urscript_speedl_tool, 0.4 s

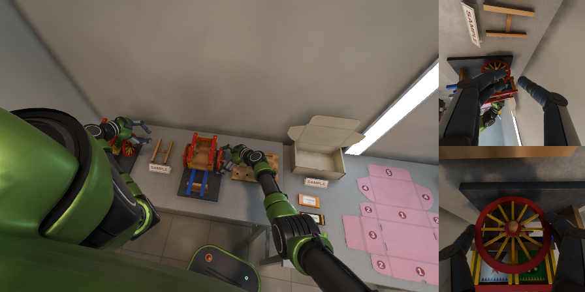R 9 881 480, -71 70 11, -10 6 -99, 117, tips 0 -69 145, 12 62 147, -12 69 146. L -327 746 532, 56 80 24, 4 -31 95, 19, tips 0 19 145, 12 -18 147, -12 -18 146. Base. Head 25 57. Camera 1786, 0 84 54, 100 0 0

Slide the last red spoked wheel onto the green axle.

speedl(in_tool([0.000, 0.000, 0.000, 0.00, 0.00, 0.00]), a=5) # right
rq_move(48) # right
set_thumb([0.000, 0.004, 0.000]) # right
set_index([0.000, -0.001, 0.000]) # right
set_middle([0.000, -0.003, 0.001]) # right
speedl(in_tool([0.000, 0.000, 0.000, 0.00, 0.00, 0.00]), a=5) # left
rq_move(215) # left
set_thumb([0.000, 0.000, 0.000]) # left
set_index([0.000, 0.000, 0.000]) # left
set_middle([0.000, 0.000, 0.000]) # left
set_base([0.000, 0.000, 0.000])
set_head([0.00, 0.00])
